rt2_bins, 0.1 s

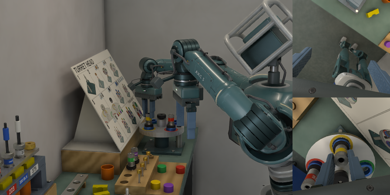R 501 -331 1144, 0 -1 -100, 87 -49 0, 25. L 280 320 1293, -1 0 -100, 34 -94 0, 110. Base. Camera 152 1551 1670, 18 -96 -23, -98 -18 -1

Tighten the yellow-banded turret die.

0 128 128 128 128 128 127 218 128 128 128 128 128 128 0 128 128 128
